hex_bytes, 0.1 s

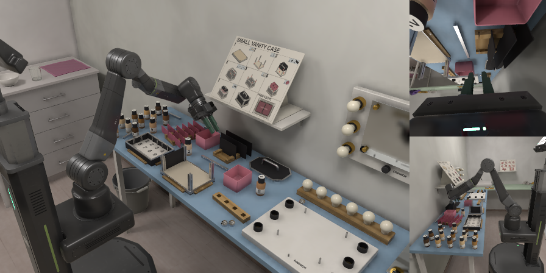R 44 769 1391, 50 69 -53, 73 0 69, 18. Base. Camera 908, 0 50 87, 100 0 0

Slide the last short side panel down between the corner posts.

80C866889809804805D64800800800
